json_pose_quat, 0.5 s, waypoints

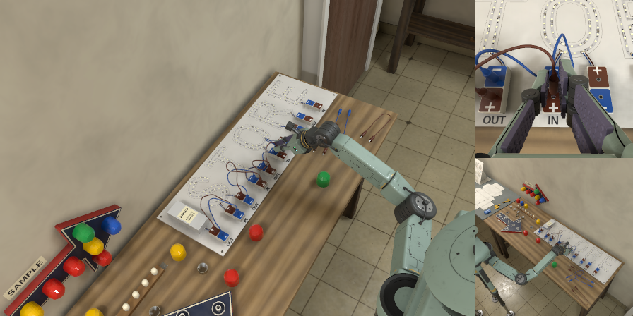R 812 -417 871, 73 0 -68, 0 -100 0, 11. Base. Camera 296 473 2102, 40 -49 -78, -83 -54 -8
{"arm": {"position": [0.812, -0.417, 0.871], "rotation": [0.002, -0.918, -0.001, -0.398], "gripper": 0.011}, "base": [0.000, 0.000, 0.000]}

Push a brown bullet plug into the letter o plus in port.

{"arm": {"position": [0.805, -0.417, 0.871], "rotation": [0.000, -0.935, -0.002, -0.355], "gripper": 0.010}}
